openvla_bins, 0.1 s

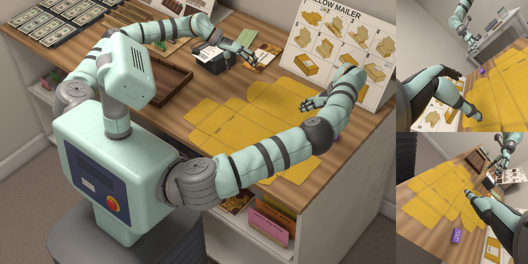R 385 -40 1724, 20 77 61, -66 -35 66, 24, tips 47 87 63, 22 119 84, 3 128 86. L 147 -224 1899, 41 72 56, -83 5 55, 81, tips 13 10 103, 18 -89 104, 3 -90 105. Base. Camera 2230, -8 -69 -72

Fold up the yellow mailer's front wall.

129 134 134 128 128 128 75 128 128 128 128 128 128 128 128 128 129 134 134 128 128 128 255 128 128 128 128 128 128 128 128 128 128 128 128
